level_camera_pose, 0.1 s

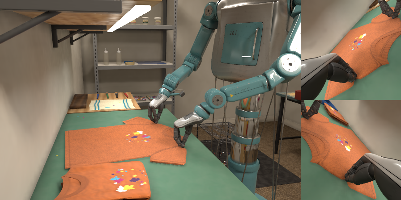R 28 399 1174, -5 100 -4, -81 -6 -58, 0, tips 14 42 125, 21 46 124, 5 45 124. L 126 399 894, -6 100 0, 100 6 3, 0, tips 14 -45 125, 21 -50 125, 4 -44 124. Base. Camera 414, 0 24 97, 100 0 0
R507600543495600496419494442000t500500500i500500500m500500500 L531600474494600500600506503000t500500500i500500500m500500500 B500500500

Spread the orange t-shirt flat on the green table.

R507599543t505531484i497481490m500492495 L531599474494600500600506503001t505468484i497522489m501508495
